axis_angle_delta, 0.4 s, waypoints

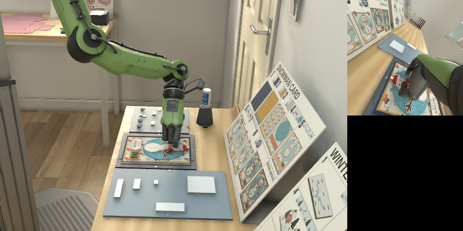R 281 -520 22, -2 -6 -100, -67 -74 6, 10, tips 18 29 106, 18 65 108, 6 43 74, -10 40 66. Base. Camera -341 -1358 645, 53 72 -45, 81 -58 2

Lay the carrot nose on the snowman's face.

position: 0.2 0.1 0.1; rotation: 0.89 -0.39 -0.24 0.1; gripper: 1.0; thumb: 0.0 0.0 0.0; index: 0.0 0.0 0.0; middle: 0.0 0.0 -0.1; ring: 0.0 0.0 -0.1
base: -2.0 -0.2 10.6
